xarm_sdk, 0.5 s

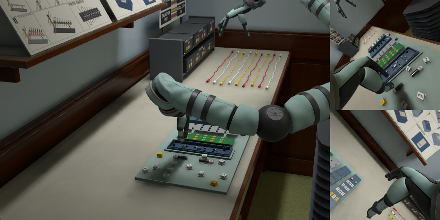R 517 -135 1095, 0 0 -100, 100 0 0, 81, tips 13 -10 103, 18 89 104, 3 90 105. L 586 317 885, -7 0 -100, 4 100 -1, 9, tips 13 -24 104, 13 -55 106, 5 -36 62. Base. Camera 284 1442 1429, 28 -89 -37, -96 -30 -2
right.set_servo_cartesian([516.8, -135.0, 1095.0, -179.9, 0.0, 90.0])
right.set_gripper_position(850)
right.move_thumb(12.6, -10.3, 103.3)
right.move_index(17.8, 89.0, 104.3)
right.move_middle(3.4, 89.6, 105.3)
left.set_servo_cartesian([586.3, 317.1, 884.9, -179.7, -4.1, 177.8])
left.set_gripper_position(91)
left.move_thumb(12.5, -24.3, 104.4)
left.move_index(12.5, -54.6, 105.7)
left.move_middle(5.4, -36.5, 62.3)
base.move(0.0, 0.0, 0.0)

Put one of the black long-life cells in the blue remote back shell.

right.set_servo_cartesian([517.0, -134.7, 1094.8, -179.8, 0.0, 90.0])
left.set_servo_cartesian([586.0, 317.3, 828.4, -179.7, -3.9, 177.8])
left.move_thumb(12.5, -24.2, 104.4)
left.move_index(12.4, -54.5, 105.7)
left.move_middle(5.1, -36.4, 63.0)
base.move(0.0, -0.2, 0.0)
